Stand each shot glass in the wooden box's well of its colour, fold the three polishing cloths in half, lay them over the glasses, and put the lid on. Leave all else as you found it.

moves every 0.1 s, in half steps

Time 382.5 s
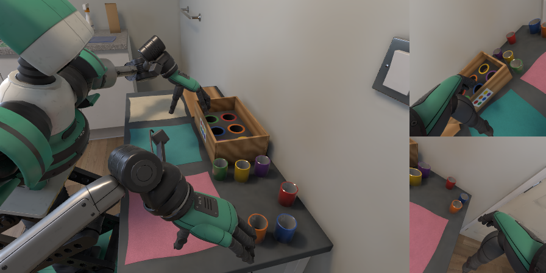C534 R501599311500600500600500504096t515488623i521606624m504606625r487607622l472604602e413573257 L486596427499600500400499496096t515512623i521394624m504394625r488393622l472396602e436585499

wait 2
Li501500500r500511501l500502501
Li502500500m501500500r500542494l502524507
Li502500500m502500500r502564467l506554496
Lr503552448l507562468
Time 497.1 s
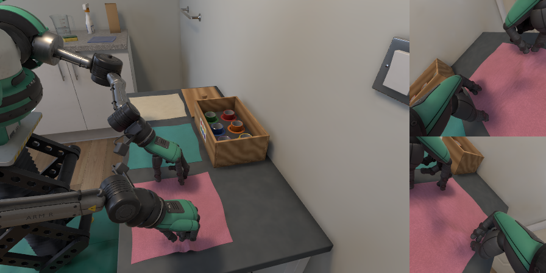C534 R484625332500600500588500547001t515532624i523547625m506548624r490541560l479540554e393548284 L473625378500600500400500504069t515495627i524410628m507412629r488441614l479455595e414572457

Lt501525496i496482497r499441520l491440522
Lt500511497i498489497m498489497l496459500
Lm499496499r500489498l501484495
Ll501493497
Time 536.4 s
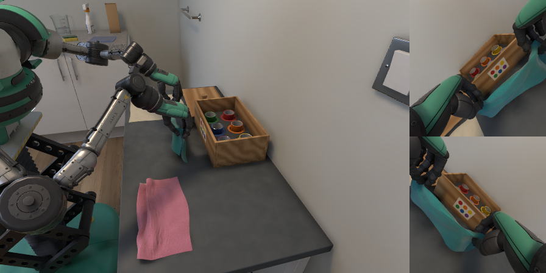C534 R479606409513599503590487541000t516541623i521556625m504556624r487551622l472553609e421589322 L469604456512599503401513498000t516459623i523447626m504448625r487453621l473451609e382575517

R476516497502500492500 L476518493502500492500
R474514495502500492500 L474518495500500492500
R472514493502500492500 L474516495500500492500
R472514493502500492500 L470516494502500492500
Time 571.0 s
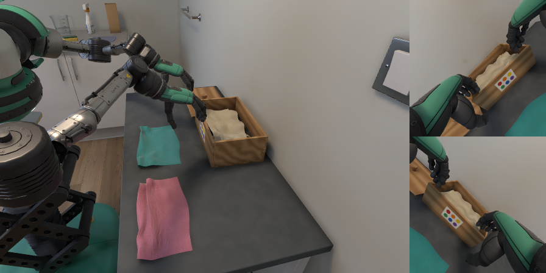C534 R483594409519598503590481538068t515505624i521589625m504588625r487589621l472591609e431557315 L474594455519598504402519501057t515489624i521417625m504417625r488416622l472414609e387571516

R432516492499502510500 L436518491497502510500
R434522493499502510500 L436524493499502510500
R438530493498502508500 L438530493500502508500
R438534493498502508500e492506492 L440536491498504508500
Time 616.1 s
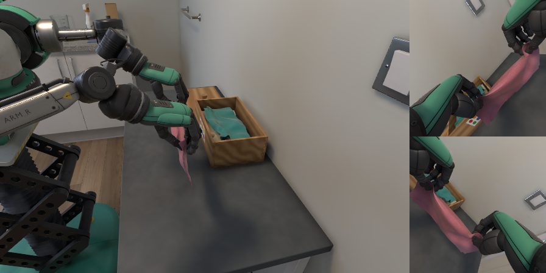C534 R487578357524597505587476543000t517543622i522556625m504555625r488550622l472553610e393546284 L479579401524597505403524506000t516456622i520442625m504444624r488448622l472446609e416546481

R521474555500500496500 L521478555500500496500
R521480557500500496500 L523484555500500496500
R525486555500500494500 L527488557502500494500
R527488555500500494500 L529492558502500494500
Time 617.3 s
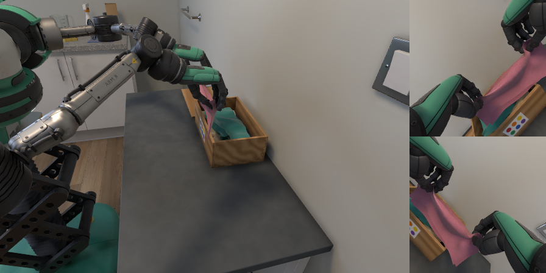C534 R505571393535594507584466542000t517543622i522556625m504555625r488550622l472553610e425554305 L497574437535593507406535507000t516456622i520441625m504444624r488448622l472446609e405546502

R531496556500500494500 L531500554500500494500
R535496552500500492500e532498544 L535500552502500494500
R538498548500500492500e528500544 L540500546502500494500
R540500544502500492500e526504545 L544502544502500494500
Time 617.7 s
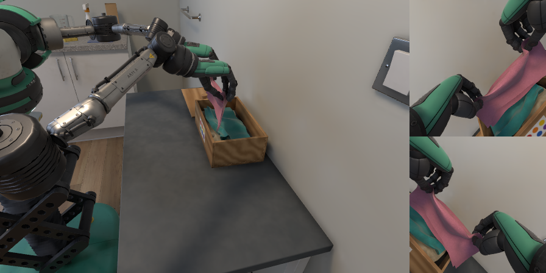C534 R512571404539592508582462542000t517543622i522556625m504555625r488550622l472553610e432554315 L506574448539592508408538507000t516456622i520441625m504444624r488448622l472446609e403547505

R544504540502500492500 L546506540500500492500
R548504537502500492500 L548506537500500492500
R550506533500500492500 L550508533502500492500
R550504531502500492500 L551508529502500492500
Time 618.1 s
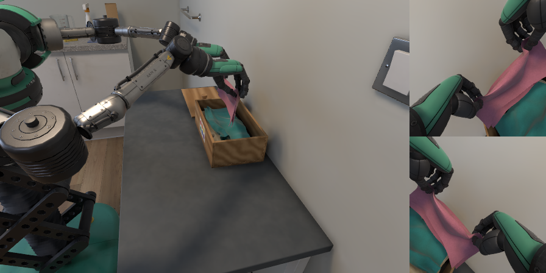C534 R523572412543590509580457542000t517543622i522556625m504555625r488550622l472553610e437556325 L516576455543590509410543508000t516456622i520441625m504444624r488448622l472446609e404549504

R547504526502500492500 L547506526500500492500
R541504522502500492500 L543504524500500492500
R535504520500500494500 L535504520
R531502518500500494500 L529506518502500496500
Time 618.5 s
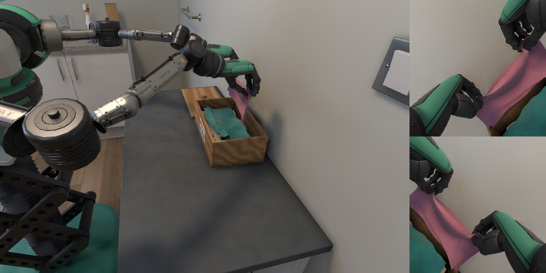C534 R532573417547588509578454542000t517543622i522556625m504554625r488550622l472553610e440557333 L525577460547588509412546508000t516456622i520441626m504444624r488448622l472446609e407550500

R525500513 L523504513502500496500
R517500511502500496500 L519504511500498496500
R512500507 L514500507
R506500504 L508500504500500498500
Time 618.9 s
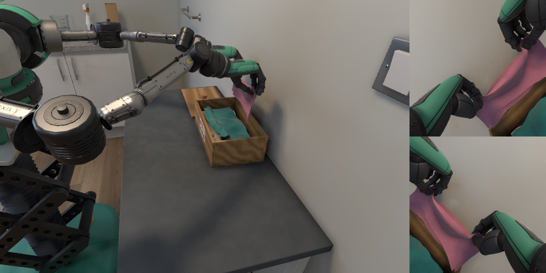C534 R535573419549587510577452541000t517543622i522556625m504554625r488550622l472553610e441557337 L529578462548587510413548508000t516456622i520441626m504444624r488448622l472446609e408551498

Rm500495498 L502498502
R500498500
Rl500499500
hold
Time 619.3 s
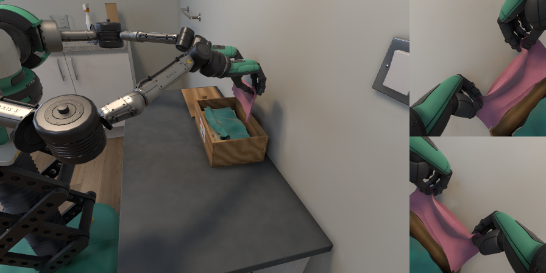C534 R536573419549587510577452541000t517543622i522556625m504554625r488550622l472552610e441557338 L529578462549587510413548508000t516456622i520441626m504444624r488448622l472446609e408551498

hold
hold
hold
hold
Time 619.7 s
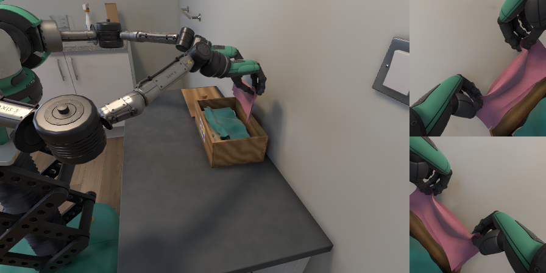C534 R536573419549587510577452541000t517543622i522556625m504554625r488550622l472552610e441557338 L529578462549587510413548508000t516456622i520441626m504444624r488448622l472446609e408551498

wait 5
R500502500 L500500500
R500504500 L500502500
R500510498 L498506498
R502514496 L498510496
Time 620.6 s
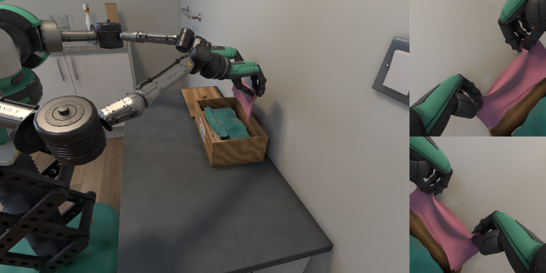C534 R536575419549587510577452541000t517543622i522556625m504554625r488550622l472552610e441558338 L529579462549587510413548508000t516456622i520441626m504444624r488448622l472446609e408551498

R502520496e500502496 L498514496e500500500
R504524496 L498518496
R506526496 L498520498
R508526498 L498524498
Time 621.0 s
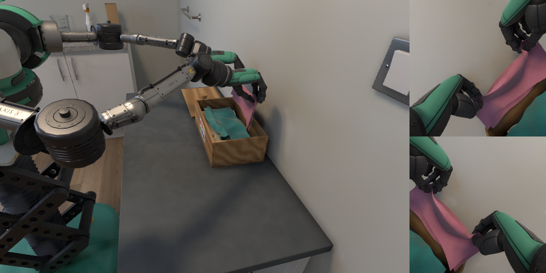C534 R537580418549587510577452541000t517543622i522556625m504554625r488550622l472552610e440559337 L529583461549587510413548508000t516456622i520441626m504444624r488448622l472446609e408552498

R510528501498500500500 L498524498
R510528503 L498524498
R508526502 L500524498
R506526502 L500526500
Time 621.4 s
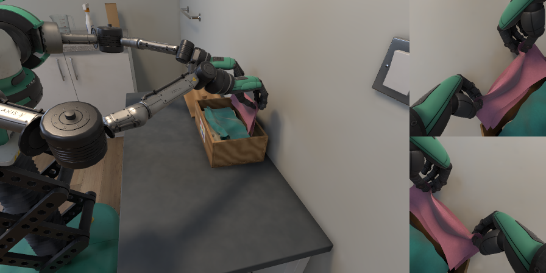C534 R539586418549587510577452542000t517543622i522556625m504554625r488550622l472552610e440561339 L529588461549587510413548508000t516456622i520441626m504444624r488448622l472446609e408555497

R502528498 L498524500
R494528500 L498522500
R488524497 L496522498
R484522497500502502500 L494524498
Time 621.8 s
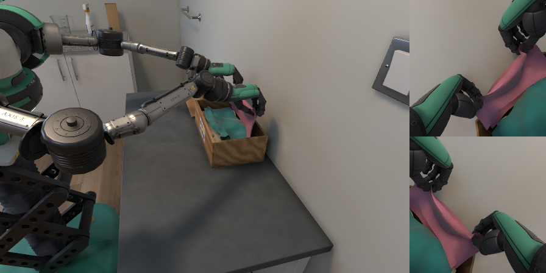C534 R538592418549587510577452542000t517543622i522556625m504554625r488550622l472552610e440564339 L528593461549587510413548508000t516456622i520441626m504444624r488448622l472446609e408558497

R480518495500502504500 L490520497500500502500
R478516495500500504500 L488520499500500504500
R476514495500500506500 L484518497500500506500
R474514495498500506500e497498484 L482516497500500506500e495498510
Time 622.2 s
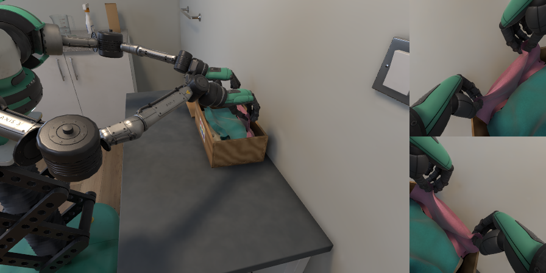C534 R533595417546589509579455541000t517543622i522556625m504554625r488550622l472552610e439566336 L526598460546588509411546508000t516456622i520441626m504444624r488448622l472446609e407560498

R474514495498500506500 L482514497498500506500e495496510
R474514495498500506500 L482514497498500506500
R476514495500500508500 L480514495500500508500
R474512497500498508500i498487495 L480512495500500508500
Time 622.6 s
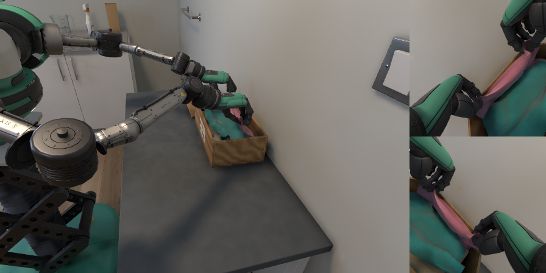C534 R528599416541591508581459542000t517543622i522556625m504554625r488550622l472552610e438566333 L522601460542590509409541507000t516456622i520441626m504444624r488448622l472446609e406560500

R474510495498500508500 L480510495498500508500
R472508495498500508500 L478510497498500508500
R472508495500500508500t501516493 L478508495497500510500
R472508495500500508500 L478506497499500510500
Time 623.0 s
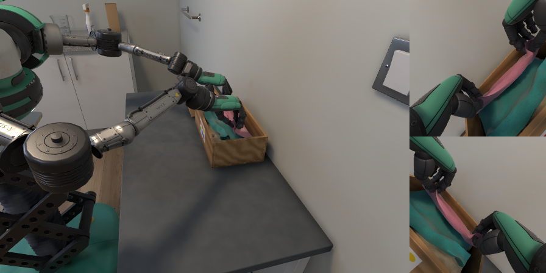C534 R522601415537593507583464542000t517543622i521557625m504554625r488550622l472552610e437567330 L517603459536593507407536507000t516456622i520441625m504444624r488448622l472446609e404560502

R474508495498500508500 L480506495500500508500
R474506497498500508500 L482506497498500508500
R478506497498500508500 L486504495498500508500
R482504497 L488502497
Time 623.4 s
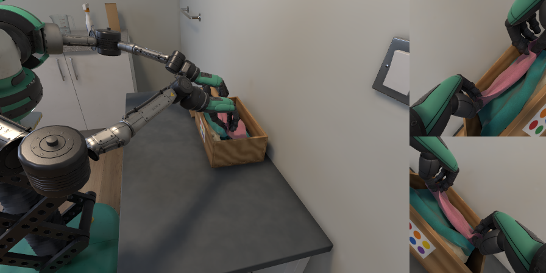C534 R517602414532595506585469543000t517544622i521557625m504554625r488550622l472552610e436567328 L513604458531595506405531506000t516456622i520441625m504444624r488448622l472446609e404559503

R488502497500500504500 L492502498500500502500
R492500498 L494502500500500502500
hold
hold
R500500500
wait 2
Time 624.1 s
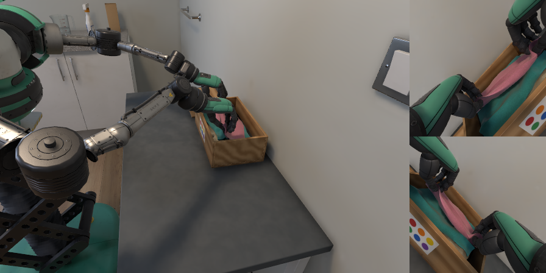C534 R515603414530595506585470543000t517544622i521557626m504554625r488550622l472552610e435567327 L512605458530595506405530506000t516456622i520441625m504444624r488448622l472446609e403559503

Rt501512495i499490496m501498498r500502500l500503500 Lt501489495i500510496m500502498r500498500l500498500
Rt499498500i500500499m500506500r500508500l498509500 Lt499502500i500501499m500495500r500492500l500493500
Rt499485502i500509500m500512501r500513500l499513500 Lt499515502i501493500m500489501r500490499l500488500
Rt499482503i500511500m500513501r500516500l500514500 Lt498518502i500491500m500489501r500487500l501487500
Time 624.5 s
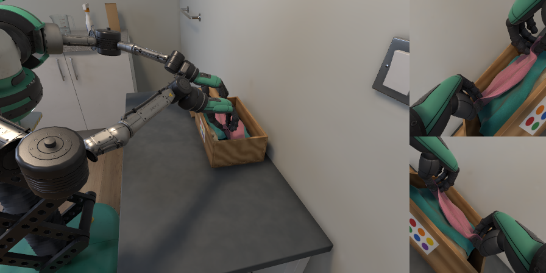C534 R515603414530595506585470543010t516537623i521561625m504562625r488560622l471562610e435567327 L512605458530595506405530506010t516463623i521439625m504437625r488440621l472437609e403559503

Rt499484502 Lt499517502i500491500r500491500l500490500
Rt499493501l501506500 Lt500508501r500494500
Ri500501500m500501500 Li500499500
Ll500499500
Lt500499500
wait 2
R498498500 L498498500
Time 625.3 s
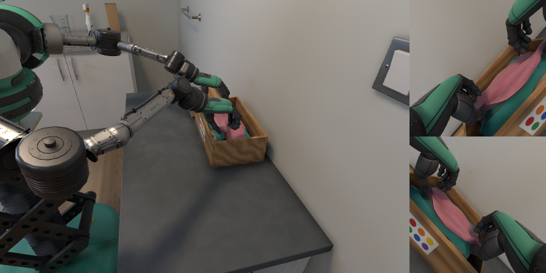C534 R515603414530595506585470543028t515526625i521568625m504568625r488569622l472570610e435567327 L512605458530595506405530506027t515474624i521432625m504432625r487432621l472430609e403559503

R496496500 L494496498
R494494500 L490494497
R494492500 L488492499
R492490498 L488492497
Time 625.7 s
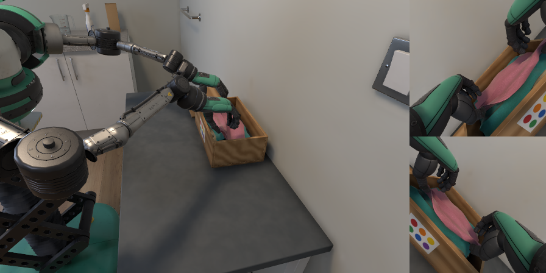C534 R515602414530595506585470543028t515526625i521568625m504568625r488569622l472570610e435567326 L511604457530595506405530506027t515474624i521432625m504432625r487432621l472430609e403559505

R492490498 L488492497
R492488498 L486490497
R490486497 L486488497e491490512
R488484497 L484486497e493488512
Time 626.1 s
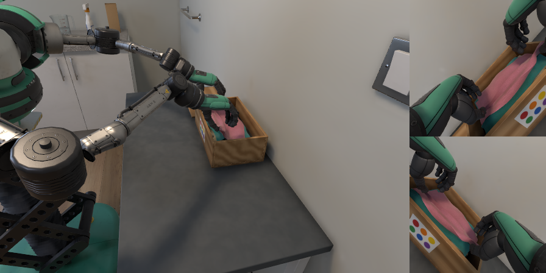C534 R513599413530595506585470543028t515526625i521568625m504568625r488569622l472570610e435566325 L508602457530595506405530506027t515474624i521432625m504432625r487432621l472430609e401558506

R488484497e500488492 L482484497
R488484495 L482482497
R488482495 L484480499
R488480495500500502500 L482480497
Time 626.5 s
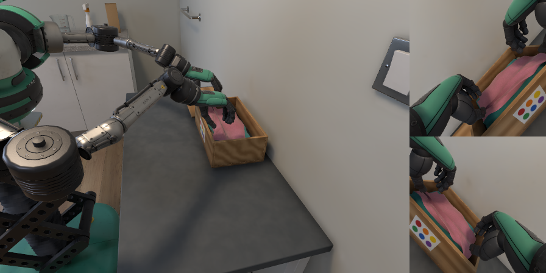C534 R510596412530595506585470543028t515526625i521568625m504568625r488569622l472570610e435564323 L505599456530595506405530506027t515474624i521432625m504432625r487432621l472430609e400556509

R486478497 L480476497
R486480497 L480474499498500502500
R488482497500500502500 L480474497
R492486498 L484478497
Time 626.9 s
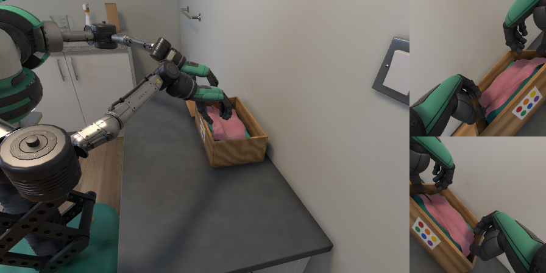C534 R508592412529595506586471543028t515526625i521568625m504568625r488569622l472570610e434562322 L500594456530595505405529506027t515474624i521432625m504432625r487432621l472430609e398555511

R494488498 L488484499
R494492498 L492490500500500502500
L496494500
R498498500 L498496498
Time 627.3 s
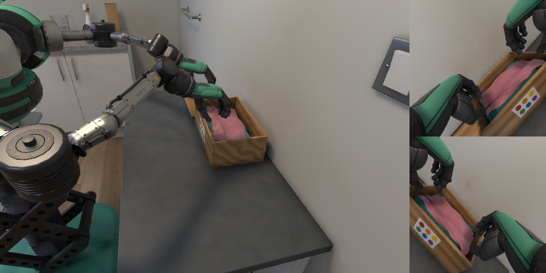C534 R507590411529595506586471543028t515526625i521568625m504568625r488569622l472570610e434562321 L499591456529596505404529506027t515474624i521432625m504432625r487432621l472430609e397554512

hold
R500498500
hold
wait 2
R498500498 L500500506t500506500i500494500m500494500r500494500l500494500
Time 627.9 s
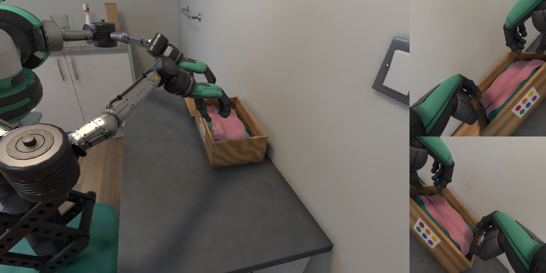C534 R507590411529596506586471543028t515526625i521568625m504568625r488569622l472570610e434562321 L499591456529596505404528506027t515474624i521432625m504432625r487432621l472430609e397554512

R496500494 L499500514500500502500t500511500i500488500m500488500r500489500l501489500
R493500490500498502500 L497500526500500504500t500514500i500486500m500486500r500488500l501487500
R491500485 L496500536500500506500r500490500
R487500481 L497500550498500506500l500495500e481490519
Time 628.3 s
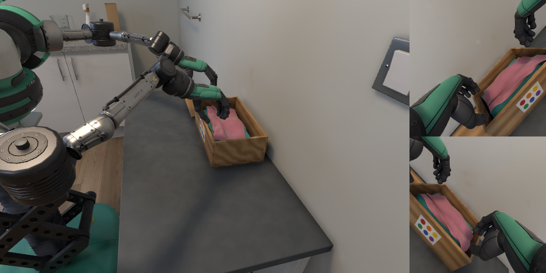C534 R505590409528596506586472543028t515526625i521568625m504568625r488569622l472570610e433562319 L498591461526596505403525506055t515488624i521418625m504418625r487418622l473416609e395553514

R483500475 L497502562498500508500
R482500469498500502500 L494502572497498510500
R480500465498498504500 L494502574499498512500
R476500461 L496502576499498512500
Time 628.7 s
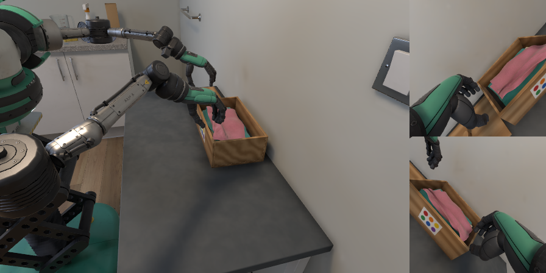C534 R501591402527596505586474544028t515526625i521568625m504568625r488569622l472570610e430561313 L497592476519598504402518505056t515489624i521418625m504417625r487417622l473414610e391552518

R474502457500498502500 L496502576497500510500
R472504456500498504500 L496506576497500510500
R472506456 L500510574497498510500e490494507
R472508458500500504500 L504516572497498510500e496494504
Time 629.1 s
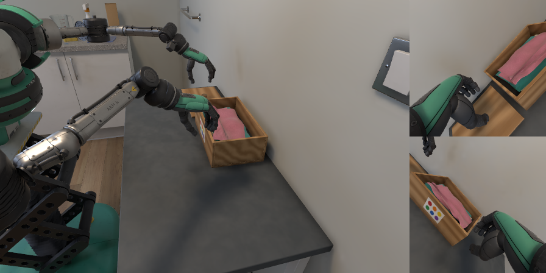C534 R495592393525597506586475545028t515526625i521568625m504568625r488569622l472570610e423560305 L497594492511599502401511504056t515489624i521418625m504417625r487417622l473414610e387551521

R474510459500500504500 L508520571499500510500
R472516460 L508526571499500510500
R472514460500500504500 L510526569497500510500
R474514463498500504500 L511530567497498510500
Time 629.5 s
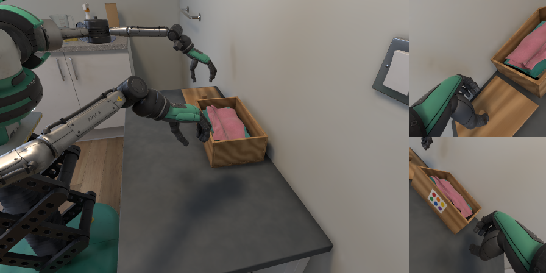C534 R490595385523597505586477545028t515526625i521568625m504568625r488569622l472570610e416558297 L498599507504600500400504504056t515489624i521418625m504417625r487417622l473414610e388552520

R476514467498500504500 L511532563500498508500
R479514471500500504500 L507542548500500506500
R481512475 L506548536
R485508479500500502500 L503546522
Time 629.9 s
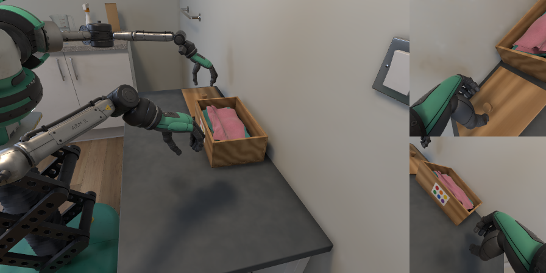C534 R485598379521598505587479545028t515526625i521568625m504568625r488569622l472570610e410556293 L500608516500600500400500503056t515489624i521418625m504417625r487417622l473414610e392556517

R489506485 L501538514
R493504490498500502500 L500528508
R494502494 L500516504
L500508502
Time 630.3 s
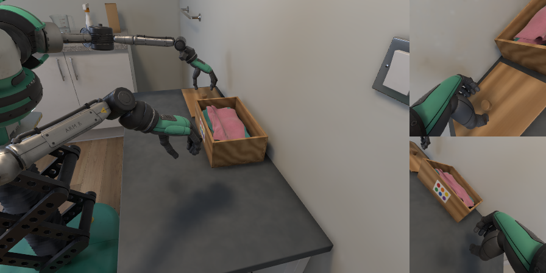C534 R484598377520598504587480545028t515526625i521568625m504568625r488569622l472570610e408555291 L500613518501600500400501503056t515489624i521418625m504417625r487417622l473414610e392558516

hold
R500500500
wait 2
L500500500
L500502500
L500506500
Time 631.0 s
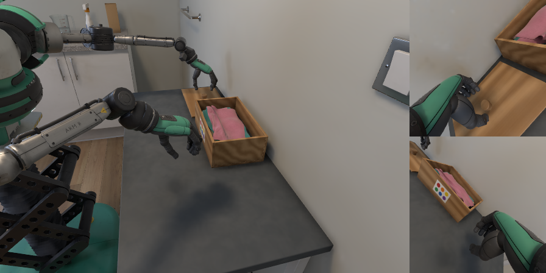C534 R484598377520598504587480545028t515526625i521568625m504568625r488569622l472570610e407555291 L500614518501600500400501503056t515489624i521418625m504417625r487417622l473414610e392559516

L500510500500500502500
L500514500
L500516500
L498520500
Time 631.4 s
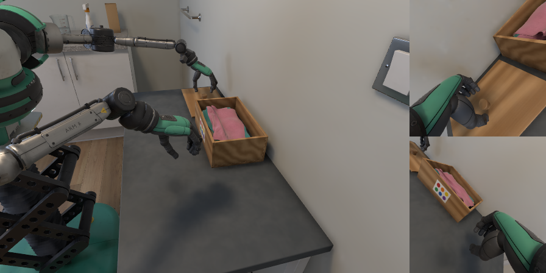C534 R484598377520598504587480545028t515526625i521568625m504568625r488569622l472570610e407555291 L500617518500600500400500503056t515489624i521418625m504417625r487417622l473414610e393560515

L500522500
L500522500500498500500
L500520500
L500516500e502500498
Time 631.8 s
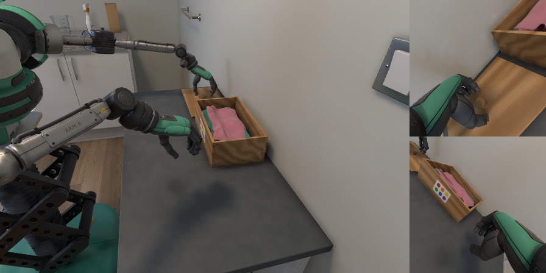C534 R484598377520598504587480545028t515526625i521568625m504568625r488569622l472570610e407555291 L500621518499600500400499502056t515489624i521418625m504417625r487417622l473414610e393562514

L500510500
L498506502
L498504500
L500502500
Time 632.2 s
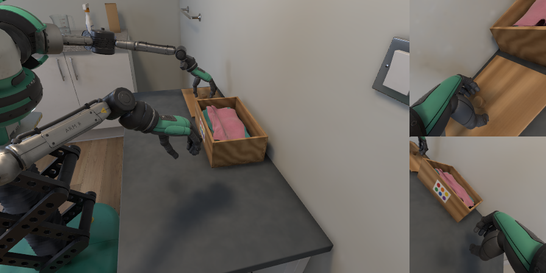C534 R484598377520598504587480545028t515526625i521568625m504568625r488569622l472570610e407555291 L500623518500600500400500502056t515489624i521418625m504417625r487417622l473414610e393562514

hold
hold
hold
Lt500494500i500505500m500505500r500505500l500504500
hold
